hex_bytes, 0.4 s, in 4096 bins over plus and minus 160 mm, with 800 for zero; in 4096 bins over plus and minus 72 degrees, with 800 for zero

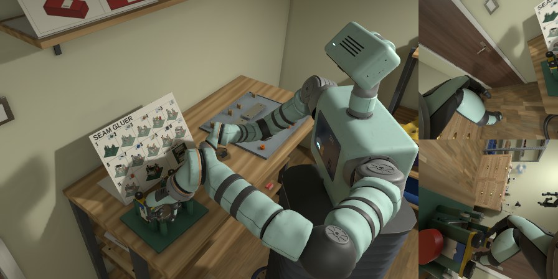R -95 824 859, -75 66 9, -12 -1 -99, 22, tips 13 15 105, 13 63 105, 5 36 63. L -118 646 526, 0 100 0, 100 0 4, 21, tips 13 -16 104, 13 -62 105, 5 -37 62. Base. Camera 992, 0 61 79, 100 0 0

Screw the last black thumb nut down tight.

82E8018277B46497CFBAB800800800800800800800800800800800800800800800BDF800800800800800800800800800800800800
